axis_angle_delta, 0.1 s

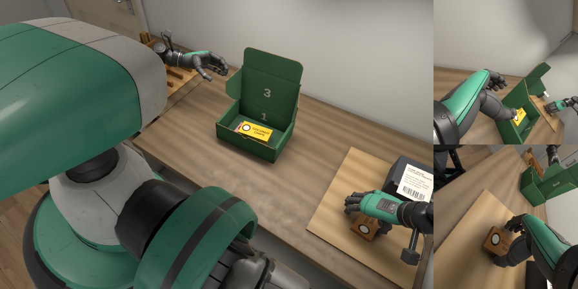R 429 -426 884, 18 -3 -98, 10 99 -1, 75, tips 15 2 124, 21 91 125, 4 93 125, -12 96 122, -27 93 108. L 576 182 1040, -21 -94 -27, -97 23 -2, 60, tips 15 -10 124, 21 -84 125, 4 -84 125, -12 -85 121, -28 -87 110. Base. Camera -38 -303 1610, 48 40 -78, 60 -80 -5

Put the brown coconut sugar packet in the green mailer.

right position: 0.0 0.0 0.0; rotation: -0.31 -0.80 -0.52 0.1; gripper: 6.6; thumb: 0.0 0.5 0.0; index: 0.0 -0.5 0.0; middle: 0.0 -0.5 0.0; ring: 0.0 -0.4 0.0; little: 0.0 -0.4 0.1
left position: 0.0 0.0 0.0; gripper: 6.0; thumb: 0.0 0.0 0.0; middle: 0.0 0.0 0.0; ring: -0.1 0.0 0.0; little: 0.0 0.0 0.0
base: 0.0 0.0 0.0
